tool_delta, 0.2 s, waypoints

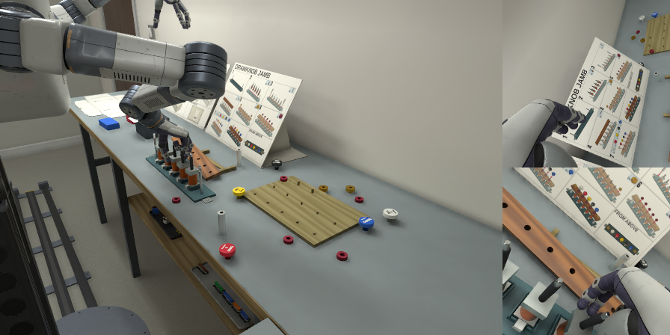R -240 441 1039, -1 100 2, 81 -1 59, 36, tips 15 21 124, 23 72 126, 6 72 126, -10 40 63, -21 39 57. L -299 76 1419, 0 100 0, -97 0 24, 96, tips 15 12 123, 21 -106 124, 4 -106 125, -13 -107 122, -28 -104 102. Base. Camera 509, 0 42 91, 100 1 0

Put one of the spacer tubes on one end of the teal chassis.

R500502469500500500492t500504500i500496499m500497500r500500503l501500502 L500500500 B500500500
